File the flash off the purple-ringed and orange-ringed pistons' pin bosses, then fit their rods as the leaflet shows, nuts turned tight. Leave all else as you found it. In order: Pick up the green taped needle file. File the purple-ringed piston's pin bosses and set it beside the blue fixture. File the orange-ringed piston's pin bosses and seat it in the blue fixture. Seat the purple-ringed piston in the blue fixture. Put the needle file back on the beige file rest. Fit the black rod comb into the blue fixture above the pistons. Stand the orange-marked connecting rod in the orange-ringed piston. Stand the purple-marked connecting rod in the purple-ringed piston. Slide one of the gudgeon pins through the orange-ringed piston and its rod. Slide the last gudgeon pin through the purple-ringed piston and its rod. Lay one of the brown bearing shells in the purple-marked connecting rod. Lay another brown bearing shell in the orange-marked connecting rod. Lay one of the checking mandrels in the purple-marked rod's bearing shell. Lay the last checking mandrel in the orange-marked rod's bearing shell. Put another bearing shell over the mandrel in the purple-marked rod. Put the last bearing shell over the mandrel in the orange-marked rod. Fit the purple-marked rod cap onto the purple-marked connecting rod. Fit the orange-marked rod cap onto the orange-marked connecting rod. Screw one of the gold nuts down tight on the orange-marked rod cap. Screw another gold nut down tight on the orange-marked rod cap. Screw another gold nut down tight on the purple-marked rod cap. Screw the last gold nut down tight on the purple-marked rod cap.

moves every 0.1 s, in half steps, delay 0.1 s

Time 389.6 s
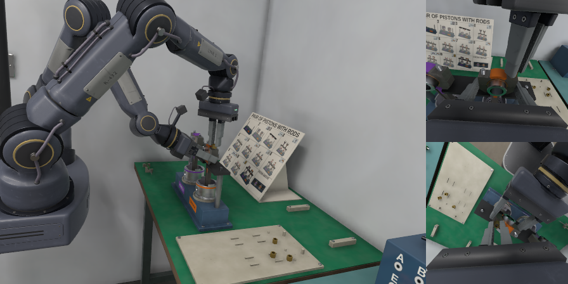C514 R507560478500600501420500560012e464481415 L506571485585542533537500407074e415479467

R496500500498614502500
R496500500498612502500
R496500500500614500500
R496500500500612500500
R496500500500614500500e488494516
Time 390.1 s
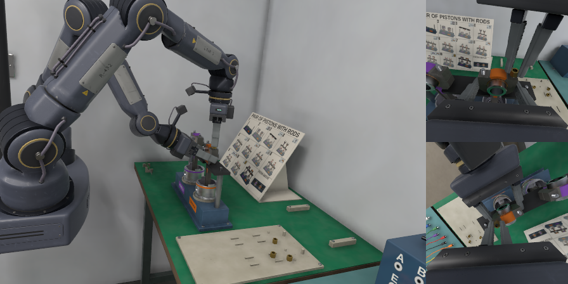C514 R507560478500600501513499599012e459478420 L506571485584542533537500407074e415479467

R496500500500614500500
R496500500500612500500
R496500500498608500510
R496500500498578500508
R496500500500542500500
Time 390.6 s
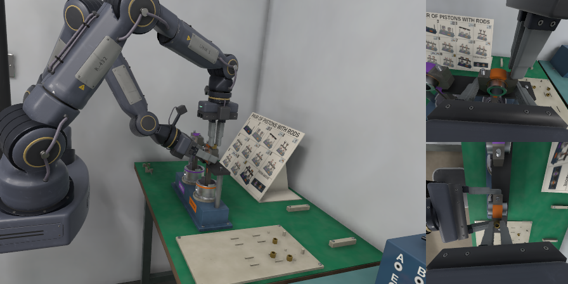C514 R507560478500600500593500538012e455476425 L506571485584542533537500407074e415479467

R496498500500518500500
hold
hold
hold
hold
hold
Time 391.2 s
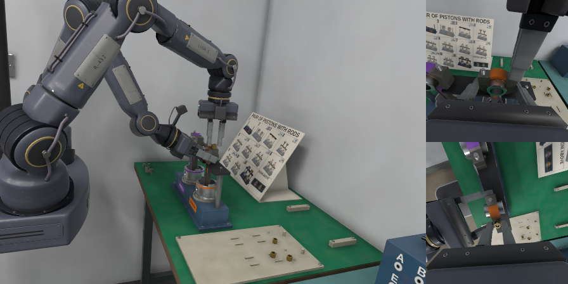C514 R507560478500600500598500519020e454475426 L506571485584542533537500407074e415479467

R498500500500452500500
R498500502500406500500
R498498500500388500500
R498498500500386500500
R498498500500386500500
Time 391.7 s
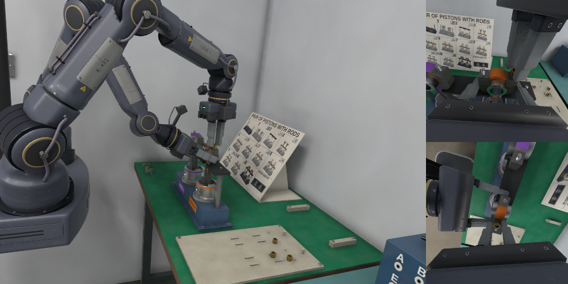C514 R507560478500600500566500575020e456476423 L506571485584542533537500407074e415479467

R498498500500386500500
R498498500500388500500
R498498500500386500500
R496498500500386500500
R496500500500386500500e524516481
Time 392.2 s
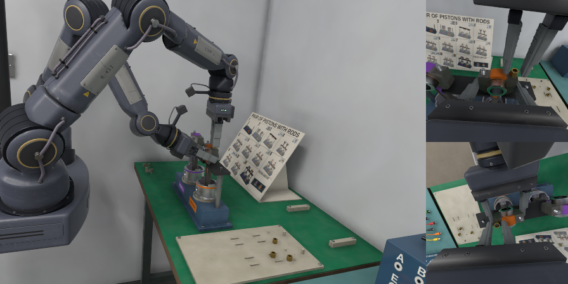C514 R507560478500600500465500594020e461479419 L506571485584542533537500407074e415479467

R498500500500388500500
R498500500500388500500
R496498502500386500500
R498498500500386500500
R498498500500388500500
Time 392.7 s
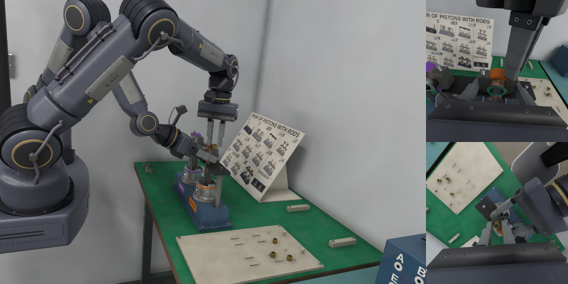C514 R507560478499600500401499514020e466482414 L506571485584542533537500407074e415479468

R498498500500388500500
R498500500500386500500
R498500500500388500500
R496498500500386500500e522520485
R496498500500388498500
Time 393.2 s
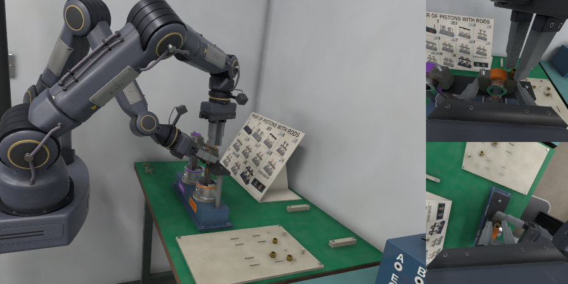C514 R507560478499600499440499420020e471486411 L506571485584542533537500407074e415479468

R498500500500388500500
R498500502500388500500
R498498502502386500500
R496498500500392500480
R498498498500424500500
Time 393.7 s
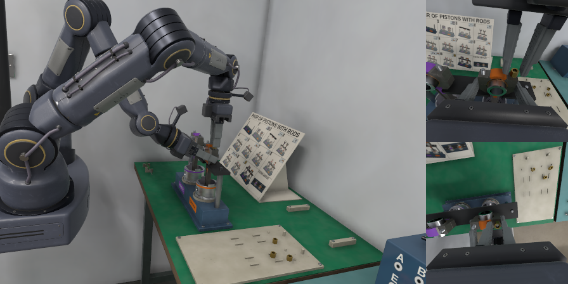C514 R507560478500600500541500409020e476491407 L506571485584542533537500407074e415479467

R498498500500458500500
R498498500500482500500
hold
hold
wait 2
R498500500500548498500
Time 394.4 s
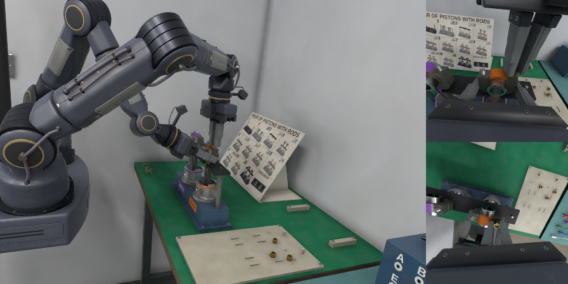C514 R507560478500600500565500424012e477493406 L506571485584542533537500407074e415479467

R498500500500596498500e491490507
R496500500500610500500
R496500500500614500500
R496500500500614500500
R496500502498612500500
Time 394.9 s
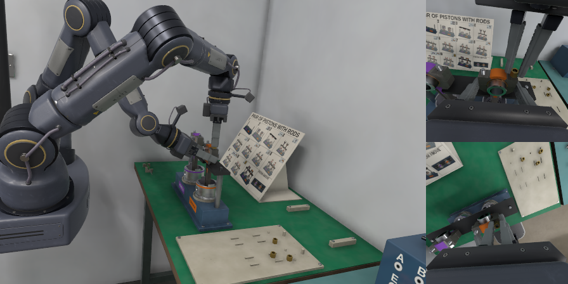C514 R507560478500600500493500400012e474489408 L506571485584542533537500407074e415479467

R496500502498614500500
R496500502500614500500
R496500502500612500500
R496500502500612500500
R498500502500614500500
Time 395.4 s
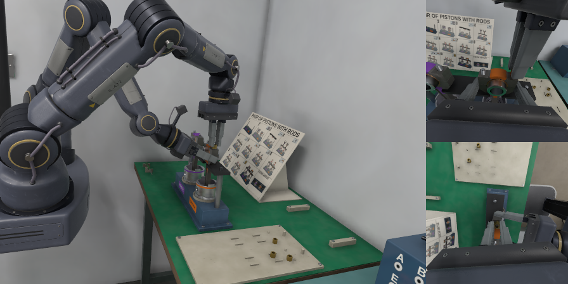C514 R507560478500600500410500457012e469485412 L506571485584542534537500407074e415479467

R498500502500610500500e489492511
R498500502500612500500
R498500502500614500500
R498500502500614498500
R498500502500612498500
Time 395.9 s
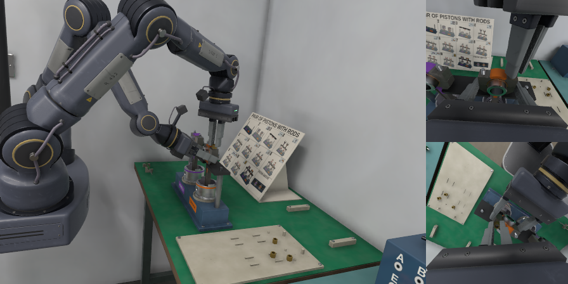C514 R507560478499600500420499559012e465481415 L506571485584542534537500407074e415479467

R498500502500612500500
R498500502500614500500
R498500502500612500500
R498500500500612498500
R498500500500612498500
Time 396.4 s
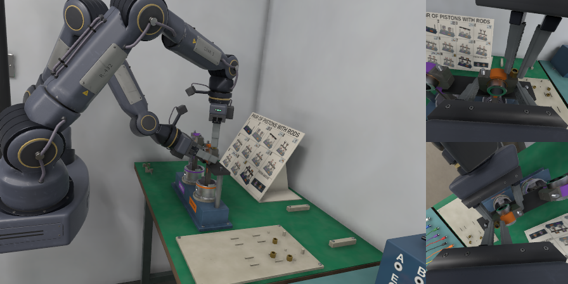C514 R507561478499600500514500599012e460478420 L506571485584542534537500407074e415479467

R498500500500614500500
R498500500500612500500e488496518
R498500500500606500510
R498500500500576500508
R498500500500540498500
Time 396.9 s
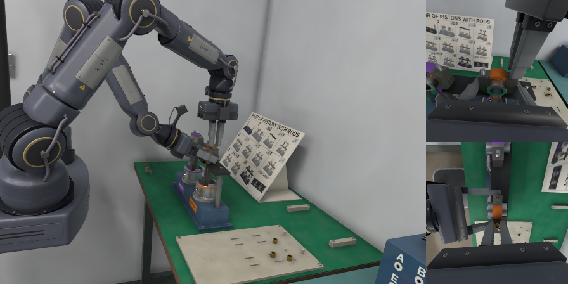C514 R507561478500600501593500537012e455476425 L506571485584542534537500407074e415479467

R498500500500518498500
hold
hold
hold
hold
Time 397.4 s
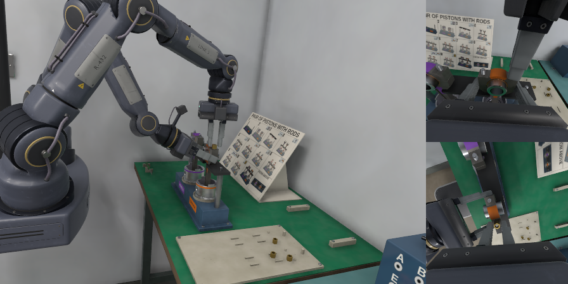C514 R507561478501600500598499518020e454475426 L506571485584542534537500407074e415479467

hold
R496496500500452500500
R496496500500404500500
R498498498500388500500
R498498500500388500500
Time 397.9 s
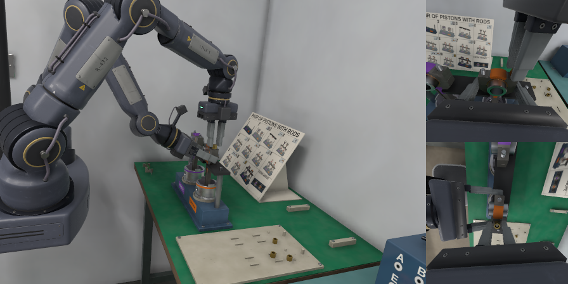C514 R507561478500600501580499560020e455476424 L506571485584542534537500407074e415479467

R498498500500386500500
R498498500500386500500
R498498500500388500500
R496498500500388500500
R496500500500386500500
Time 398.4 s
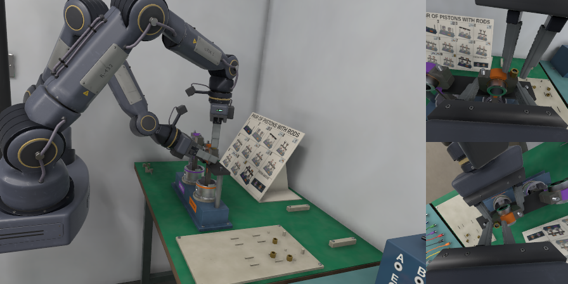C514 R507560478500600501486499599020e460478419 L506571485584542533537500407074e415479467

R498500500500388498500e522516481
R498498500500386498500
R496498499500386500500
R496498500500386500500
R498500500500388500500
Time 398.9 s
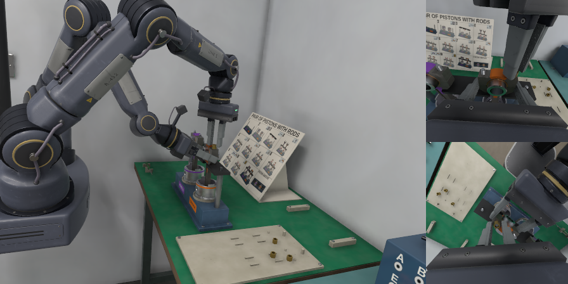C514 R507560478500600500406499535020e466482414 L506571485584542533537500407074e415479467

R498498500500388500500
R498498500500386500500
R496498500500384498500
R496500500500386498500
R498498500500388500500
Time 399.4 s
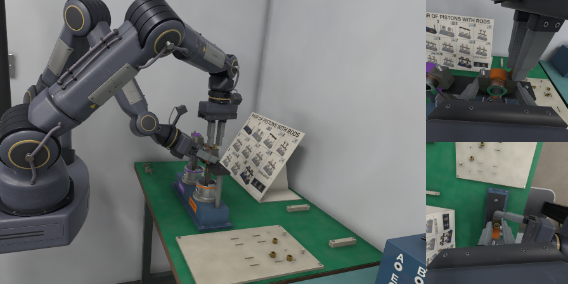C514 R507560478500600500425500434020e470485411 L506571485584542533537500407074e415479467

R498498500500388500500e523522487
R498498500500388500500
R496500500500386500500
R496498500500384500500
R496498500500392500480
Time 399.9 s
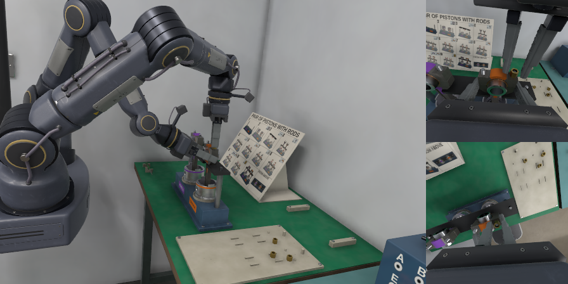C514 R507560478500600500521500402020e475490408 L506571485584542533537500407074e415479467

R498500500500424500500
R498498500500458500500
R498498500500482498500
hold
R498498500500500500500
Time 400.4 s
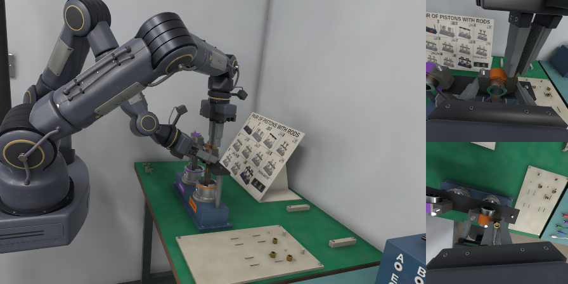C514 R507560478501600500565499424012e477493406 L506571485584542534537500407074e415479467

hold
hold
hold
R496498500500548500500
R496498500500596500500e491488507
R496498500500610500500
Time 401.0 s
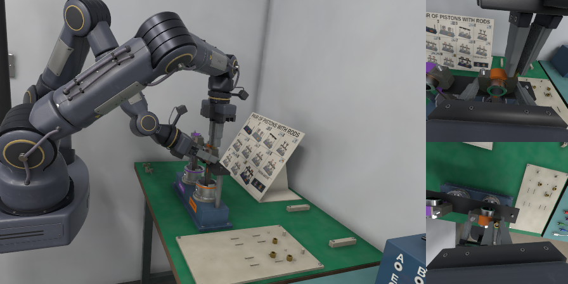C514 R507560478500600500553500415012e477492407 L506571485584542534537500407074e415479467

R498498500500612500500
R498498500500614500500
R498498498498614500500
R498498498498614500500
R498498498498614500500
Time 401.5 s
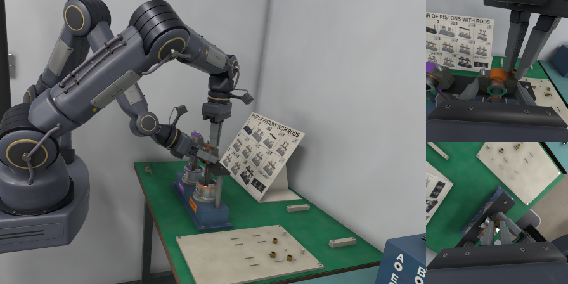C514 R507560478500600500453500412012e472487409 L506571485584542533537500407074e415479467

R496498499498614500500e487490512
R496498499498614500500
R496498499498612500500
R496498499498614500500
R496498499500612500500
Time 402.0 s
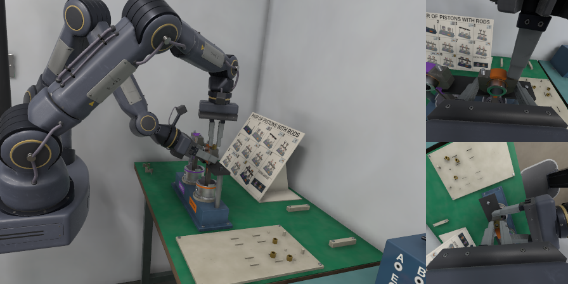C514 R507561478500600500400500500012e468483413 L506571485585542533537500407074e415479467

R496498499500610500500
R496498499498610502500
R496498500498614502500
R496498500498614500500
R496498500500614500500
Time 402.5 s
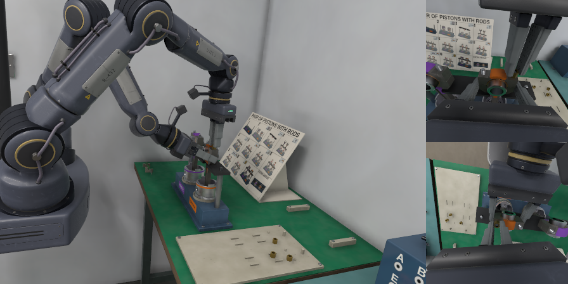C514 R507561478500600500451499587012e463480417 L505571485585542533537500407074e415479467

R496498500500610500500
R496498500500612500500
R496498500500614500500e488494516
R496498500500610500500
R496498500500612500500
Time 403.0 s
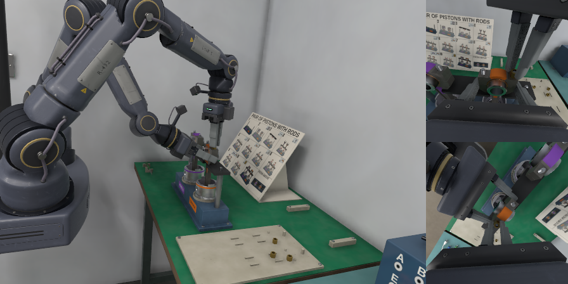C514 R507561478500600501553499585012e458477422 L505571485584542533537500407074e415479467

R496498500500606500510
R496498500500576500508
R496498500498542500500
R498498500498518500500
hold
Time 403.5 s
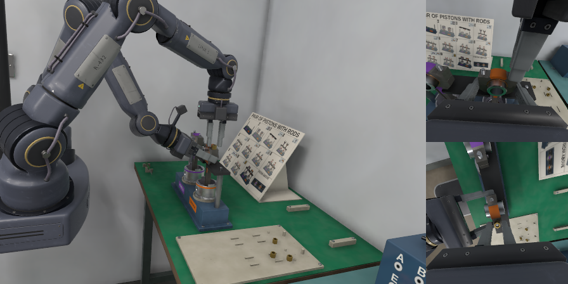C514 R507561478500600500598500521022e454475426 L505571485584542533537500407074e415479467

hold
hold
hold
hold
R496500500500452500500
R496500500500404500500
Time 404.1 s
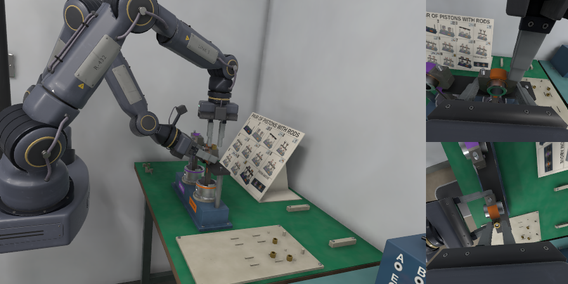C514 R507561478500600500597500523020e454476426 L505571485584542533537500407074e415479467

R498498500500388500500
R498498500500388500500
R500498500500386500500
R498498500500388500500
R498498500500388500500
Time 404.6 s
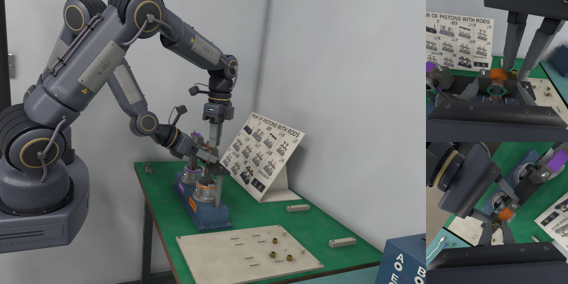C514 R507561478500600500528500596020e458477421 L505571485584542533537500407074e415479467

R498498500500388500500
R498500500500386500500
R496500500500388500500e524516481
R496500500500388500500
R498498500500386500500
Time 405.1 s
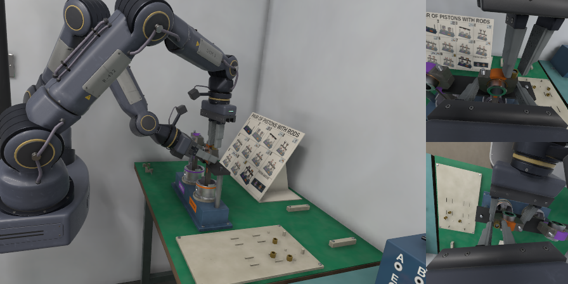C514 R507561478500600500430500571020e464480416 L505571485584542533537500407074e415479467

R498498502500386500500
R498500500500386500500
R498500500500386500500
R496498500500386500500
R496498500500388500500
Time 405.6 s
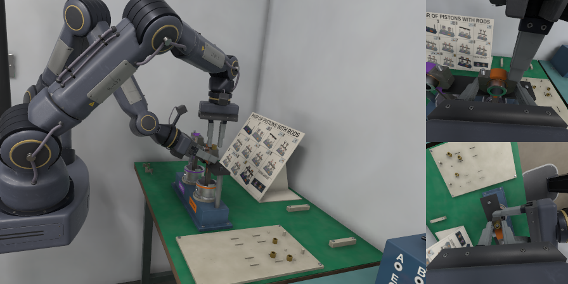C514 R507561478499600500404499472020e469484412 L505571485584542533537500407074e415479467

R498500500500386498500
R498500500500386498500e523522487
R496498500500386500500
R498498500500386500500
R498498502500388500500
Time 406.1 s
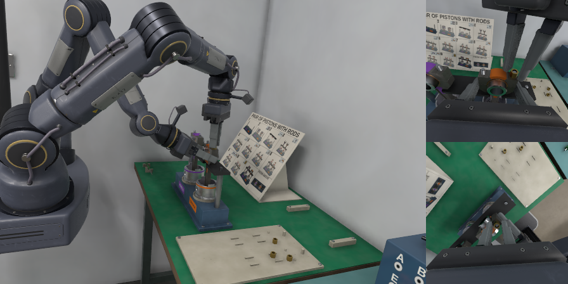C514 R507561478500600500479500402020e474489409 L505571485584542533537500407074e415479467

R498500500500388500500
R498500500500392500480
R498500500500422500500
R498498502500458500500
R498498500500482500500
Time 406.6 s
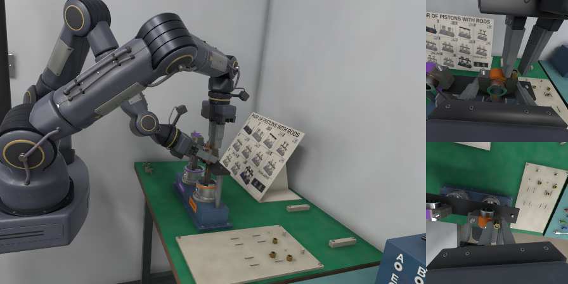C514 R507561478500600500562500421020e477493406 L505571485584542533537500407074e415479467

R496498500
hold
hold
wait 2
R496498500500546500500
R496498500500592500500
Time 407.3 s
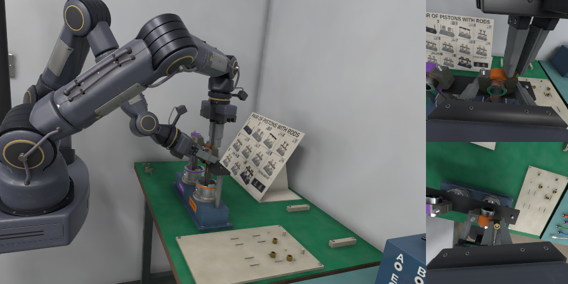C514 R507561478500600500562500421012e478493406 L505571485584542533537500407074e415479467

R496498500500606500500e489488509
R496498500500606500500
R496498500500608500500
R496498502498608500500
R496498502498608500500
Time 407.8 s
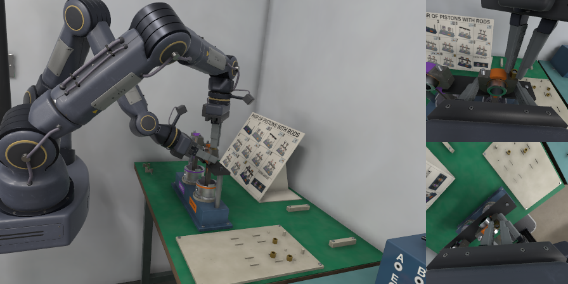C514 R507561478500600500465500406012e474489408 L505571485584542533537500407074e415479468

R496498502500610500500
R496500502500610500500
R496500502500608500500
R496500502500608500500e489490511
R496500502500610500500
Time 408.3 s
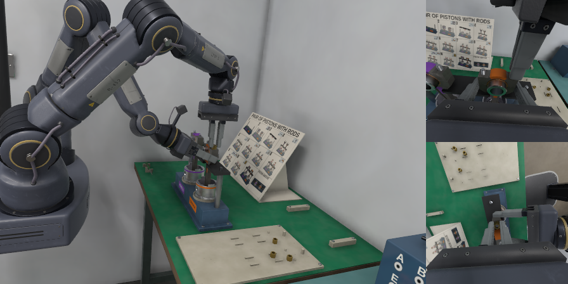C514 R507561478500600500402500482012e469484412 L505571485584542534537500407074e415479467

R498500502500608500500
R498500502500608500500
R498500502500610500500
R498500502500610498500
R498500502500610498500
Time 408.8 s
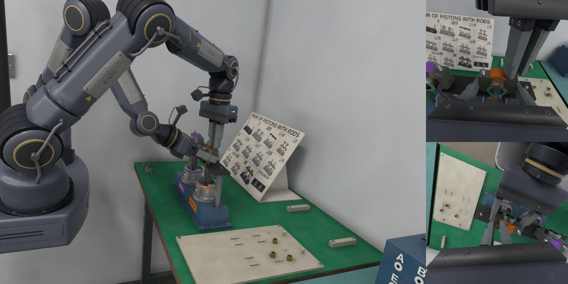C514 R507561478499600500434499575012e465481416 L506571485584542534537500407074e415479467

R498500502500608500500
R500500502500610500500
R500500502500606500500
R500498500500598498500e490494513
R500498500500590498500
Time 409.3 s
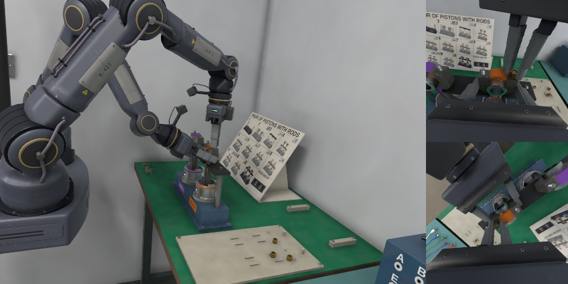C514 R507561478499600500530500596012e460478421 L506571485584542534537500407074e415479467

R500498500500586500500
R498498500500584500500
R498498500500582498500
R498498498500586498500
R498498498500586500500
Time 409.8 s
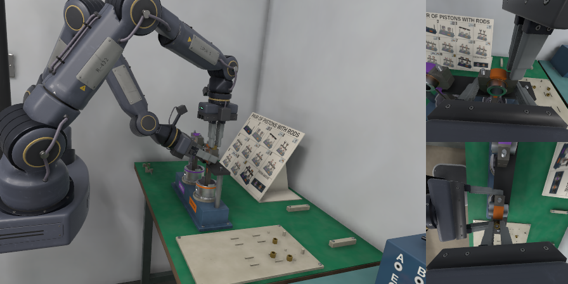C514 R507561478500600500589500545012e456476424 L506571485584542533537500407074e415479467

R498498498500586500500
R498498500498586500500
R498498500498580500500
R498498500500550500500
hold
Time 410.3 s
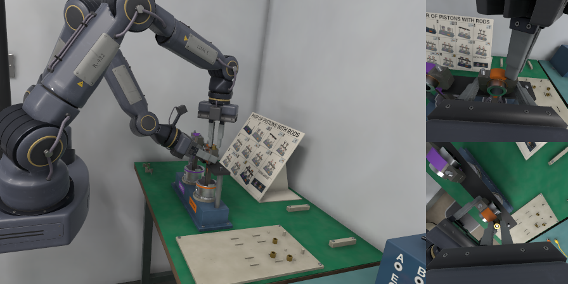C514 R507561478500600500596500472014e452475429 L506571485585542533536500407074e415479468

R498498498500504498500
hold
R498498500500500500500
hold
R498498500500500500510
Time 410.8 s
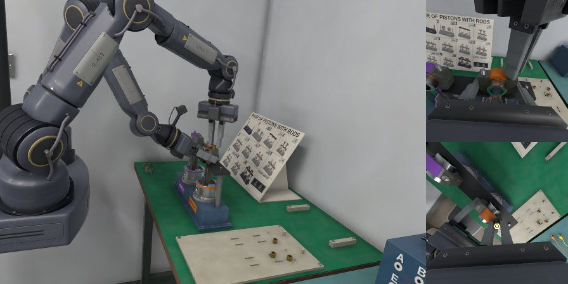C514 R507561478500600500595500469014e451475430 L506571485584542533537500407074e415479467

R498498500500500500508
hold
hold
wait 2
R498496498500498500505
R503480496500492500500
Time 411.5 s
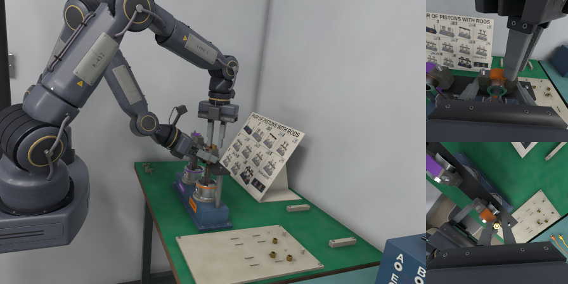C514 R507561478500600500595500469022e452475430 L506571485584542533537500407074e415479467

R515466488500484500500
R535482475500466498500
R554510463500448500500
R565526458500440500500
R569530455500436500500
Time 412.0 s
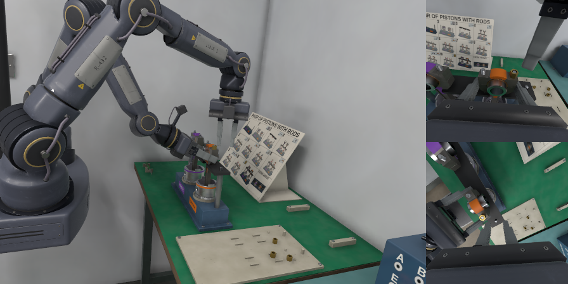C514 R517559472500600500600500500027e456477427 L506571485584542533537500407074e415479467

R567530455500434500500
R567528455500434498500
R565530456500436498500
R563534458500436500500
R556540461500436500500
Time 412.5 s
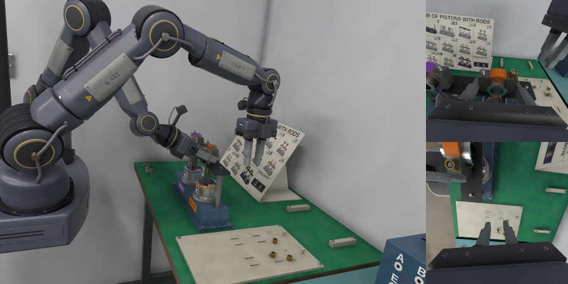C514 R536568460500600500582500557027e469486422 L505571485584542534537500407074e415479467

R548548468500436498500
R543558472500436498500
R535566475500436500500
R530574478500436500500
R526576483500436498500
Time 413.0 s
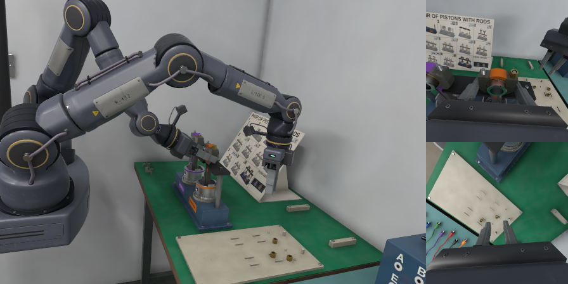C514 R549584451499600500534500594027e481500418 L505571485584542534537500407074e415479467

R524578485500436498500
R522580485500438500500e533568488
R515572488500454500500
R509556493500472498500
R504530498
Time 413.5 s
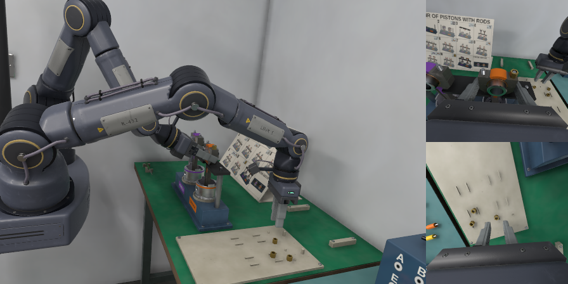C514 R555605447500600500483500599027e489516416 L505571485584542534537500407074e415479467

hold
R498498500500500500500
hold
hold
R496520502500502498500
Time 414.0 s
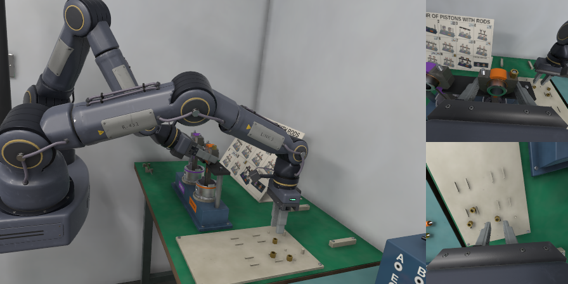C514 R556608447500600500480500598027e490519416 L505571485584542534537500407074e415479467

R498542502
R498540500500502500500
R498526500
R498512500
hold
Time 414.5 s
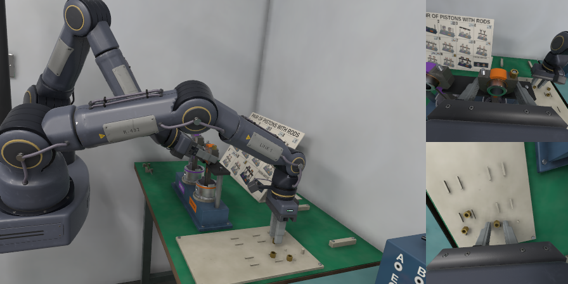C514 R556616447500600500481500598027e491523417 L505571485584542534537500407074e415479467

hold
hold
R496498500500500500473
hold
hold
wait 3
